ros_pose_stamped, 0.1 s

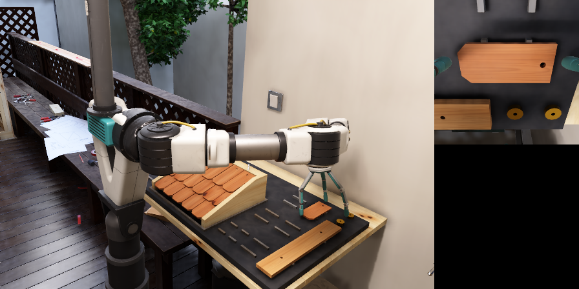R 636 -304 65, 1 -26 -96, 87 -47 13, 160, tips 0 -86 199, 74 43 199, -75 43 199. Base. Camera -375 -882 764, 60 70 -39, 77 -64 3
pose: {position: {x: 0.6358, y: -0.3040, z: 0.0650}, orientation: {x: 0.855, y: 0.501, z: -0.065, w: 0.116}}
gripper: {position: 0.1596}
thumb: {thumb_x: 0.0000, thumb_y: -0.0861, thumb_z: 0.1990}
index: {index_x: 0.0744, index_y: 0.0430, index_z: 0.1991}
middle: {middle_x: -0.0752, middle_y: 0.0429, middle_z: 0.1994}
base: {forward: 0.0000, left: 0.0000, turn_left: 0.000}

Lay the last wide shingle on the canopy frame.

pose: {position: {x: 0.6357, y: -0.3076, z: 0.0535}, orientation: {x: 0.855, y: 0.502, z: -0.065, w: 0.115}}
gripper: {position: 0.1591}
index: {index_x: 0.0745, index_y: 0.0430, index_z: 0.1991}
middle: {middle_x: -0.0749, middle_y: 0.0424, middle_z: 0.1994}
base: {forward: 0.0000, left: -0.0001, turn_left: 0.000}
